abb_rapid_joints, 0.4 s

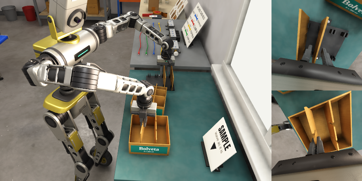R joints 108 10 -128 88 -68 58 -41, 455 -44 112, 0 -1 -100, 96 29 0, 3. L joints 92 82 -110 97 -92 72 -52, 378 463 83, 0 0 -100, -92 -40 0, 32. Torso joints 454. Base. Camera 745 -723 875, -35 71 -61, 90 44 1
T_ROB_R: MoveAbsJ [108.1,10.2,-128.1,88.2,-68.0,58.3,-41.1], vmax, fine, tool0;
T_ROB_R: g_MoveTo 3.3;
T_ROB_L: MoveAbsJ [91.9,82.2,-110.2,97.0,-91.9,71.7,-51.7], vmax, fine, tool0;
T_ROB_L: g_MoveTo 32.3;
Set_torso [453.5];
Set_base [0.0,0.0,0.0];

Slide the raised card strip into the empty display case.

T_ROB_R: MoveAbsJ [103.3,9.9,-128.3,86.4,-71.9,56.7,-46.2], vmax, fine, tool0;
T_ROB_R: g_MoveTo 0.0;
